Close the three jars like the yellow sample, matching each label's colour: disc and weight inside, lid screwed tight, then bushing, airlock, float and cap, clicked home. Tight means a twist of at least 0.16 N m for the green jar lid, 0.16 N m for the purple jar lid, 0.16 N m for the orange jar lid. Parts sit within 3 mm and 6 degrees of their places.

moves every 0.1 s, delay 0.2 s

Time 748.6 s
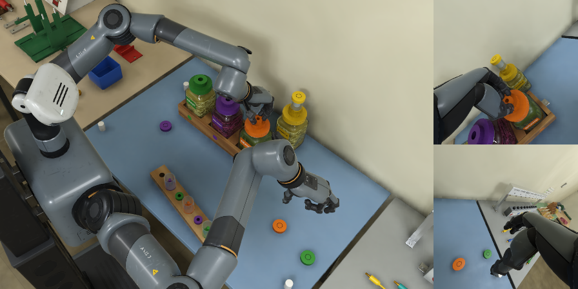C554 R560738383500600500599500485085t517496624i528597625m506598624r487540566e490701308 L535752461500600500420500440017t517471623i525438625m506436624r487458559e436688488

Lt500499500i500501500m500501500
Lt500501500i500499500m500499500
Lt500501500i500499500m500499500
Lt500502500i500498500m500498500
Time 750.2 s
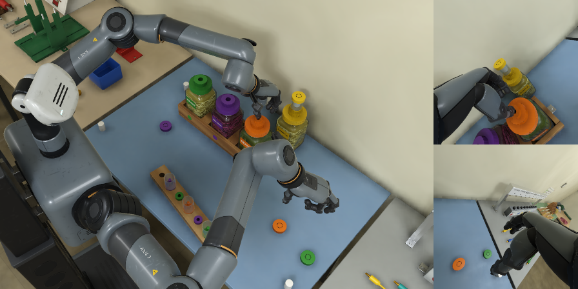C554 R560738383500600500599500485085t517496624i528597625m506598624r487540566e490701308 L540750466500600500420500440030t516476623i526430625m506430625r487460566e438690487

L501522501t501502501
L501523502t502503502
L501521502t502505502
L502514503t503506502
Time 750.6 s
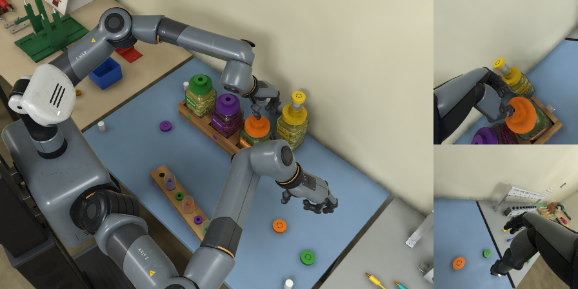C554 R559737383500600500599500485085t517496624i528597625m506598624r487540566e490701308 L540751465501600499420500440027t515474622i526430625m506430625r487460567e438690487

L502507503t503507503
L501500502
L499495499t502506502
L495494494
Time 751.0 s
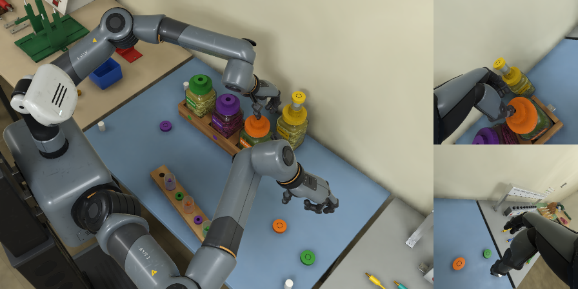C554 R560738383500600500599500485085t517496624i528597625m506598624r487540566e490701308 L540750466499600499420499440029t517476624i526430625m506430625r487460567e438690487

L491495491t500501500
L489499489t499497499
L490501490t498497499
L494501494
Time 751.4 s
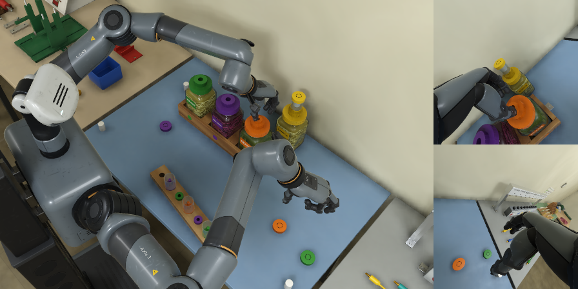C554 R560738383500600500599500485085t517496624i528597625m506598624r487540566e490701308 L538749463500600500420500440033t518480625i526430625m506430625r487460567e437688487

Lt499499499
hold
hold
L499505500t500497500i500503500m500503500
L499509500t500495500i500505500m500505500
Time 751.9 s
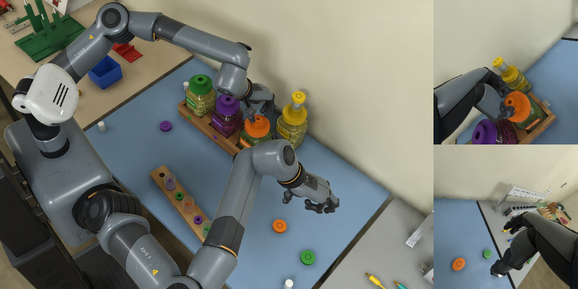C554 R560738383500600500599500485085t517496624i528597625m506598624r487540566e490701308 L535749461500600500420500440030t517477624i526430625m506430625r487460567e436686487

L500509500i500505500m500505500
L501505500t500496500i499505500m500505500
L500502500t500496500i499505500m500501500
Lt500499500i499505500
